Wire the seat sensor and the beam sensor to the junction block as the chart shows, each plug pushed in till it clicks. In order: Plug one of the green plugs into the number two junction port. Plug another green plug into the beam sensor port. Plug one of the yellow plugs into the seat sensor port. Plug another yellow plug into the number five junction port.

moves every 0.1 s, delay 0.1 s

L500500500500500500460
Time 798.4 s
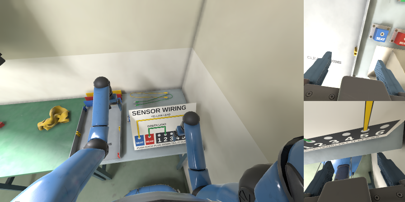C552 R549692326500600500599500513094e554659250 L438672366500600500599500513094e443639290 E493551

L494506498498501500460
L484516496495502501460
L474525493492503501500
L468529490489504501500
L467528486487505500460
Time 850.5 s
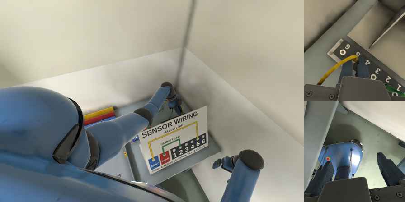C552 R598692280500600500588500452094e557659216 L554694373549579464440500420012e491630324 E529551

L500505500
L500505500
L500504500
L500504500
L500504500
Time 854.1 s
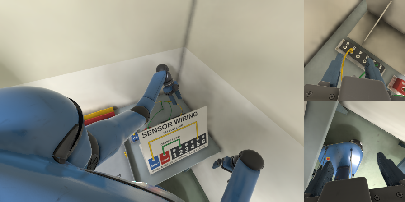C552 R598692280500600500588500452094e558659216 L545665378548580463436503423050e487630327 E529551

hold
hold
hold
hold
hold
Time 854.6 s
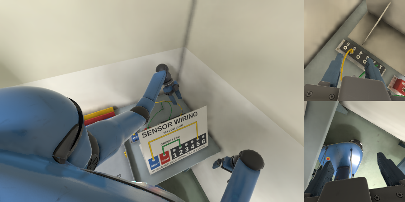C552 R598692280500600500588500452094e557659216 L545665378548580463436503423050e487630326 E529551

hold
hold
hold
hold
hold
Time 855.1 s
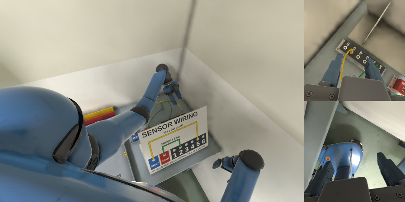C552 R598692280500600500588500452094e557659216 L545665378548580463436503423050e487630327 E529551

hold
hold
hold
hold
hold
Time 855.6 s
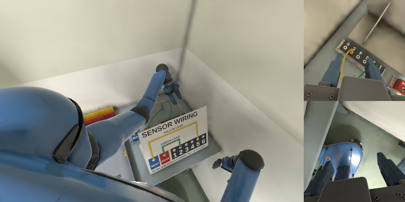C552 R598692280500600500588500452094e558659216 L545665378548580463436503423050e487630327 E529551

done
